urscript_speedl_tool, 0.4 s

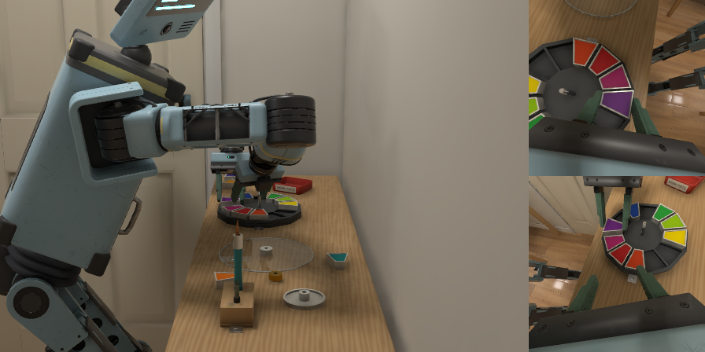R -39 523 1781, -26 77 58, 91 -1 42, 68. L -92 572 1926, -1 85 -53, -100 0 2, 51. Base. Camera 621, 0 26 97, 100 0 0

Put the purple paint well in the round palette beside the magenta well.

speedl(in_tool([0.000, 0.000, 0.000, 0.00, 0.00, 0.00]), a=5) # right
rq_move(98) # right
speedl(in_tool([-0.015, 0.000, 0.024, 0.00, -0.01, 0.00]), a=5) # left
rq_move(165) # left
set_base([0.000, 0.000, 0.000])
